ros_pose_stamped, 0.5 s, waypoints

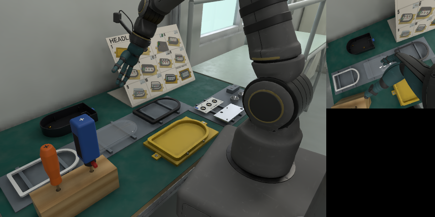R 504 -22 222, 8 80 -59, 40 -57 -72, 81, tips 13 -10 103, 18 89 104, 3 90 105. Base. Camera 27 469 507, 46 -73 -51, -84 -54 1
pose: {position: {x: 0.5037, y: -0.0221, z: 0.2216}, orientation: {x: -0.876, y: -0.164, z: -0.124, w: 0.435}}
gripper: {position: 0.0806}
thumb: {thumb_x: 0.0126, thumb_y: -0.0104, thumb_z: 0.1033}
index: {index_x: 0.0178, index_y: 0.0890, index_z: 0.1043}
middle: {middle_x: 0.0034, middle_y: 0.0897, middle_z: 0.1053}
base: {forward: 0.0000, left: 0.0000, turn_left: 0.000}

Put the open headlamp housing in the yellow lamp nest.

pose: {position: {x: 0.6139, y: -0.0640, z: 0.1470}, orientation: {x: -0.981, y: 0.006, z: -0.117, w: 0.153}}
thumb: {thumb_x: 0.0126, thumb_y: -0.0103, thumb_z: 0.1033}
middle: {middle_x: 0.0034, middle_y: 0.0896, middle_z: 0.1053}
